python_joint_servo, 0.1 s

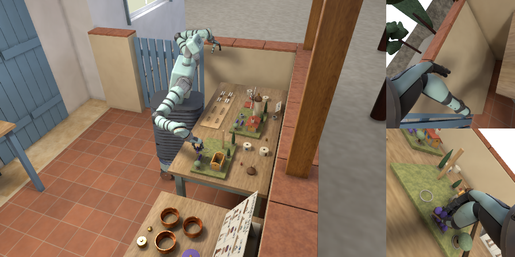R joints -30 57 65 86 125 -97 -13, 230 -680 93, 0 4 -100, 100 6 1, 9, tips 13 28 104, 20 48 106, 6 49 105. L joints 97 147 -53 141 132 -104 101, 290 432 302, 0 0 -100, -71 -71 0, 81, tips 13 10 103, 18 -89 104, 3 -90 105. Torso joints 162. Base. Camera 399 -1949 1231, -12 79 -60, 99 12 -4
right.servo_j([-0.530, 0.989, 1.141, 1.497, 2.173, -1.699, -0.231])
right.gripper.move(0.009)
right.move_thumb(0.013, 0.028, 0.104)
right.move_index(0.020, 0.048, 0.106)
right.move_middle(0.006, 0.049, 0.105)
left.servo_j([1.690, 2.560, -0.928, 2.468, 2.304, -1.808, 1.754])
left.gripper.move(0.081)
left.move_thumb(0.013, 0.010, 0.103)
left.move_index(0.018, -0.089, 0.104)
left.move_middle(0.003, -0.090, 0.105)
torso.move(0.162)
base.move(0.000, 0.000, 0.000)

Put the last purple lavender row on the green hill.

right.servo_j([-0.483, 1.017, 1.078, 1.496, 2.016, -1.568, -0.098])
right.gripper.move(0.000)
right.move_thumb(0.015, 0.040, 0.100)
right.move_index(0.019, 0.041, 0.104)
right.move_middle(0.005, 0.046, 0.103)
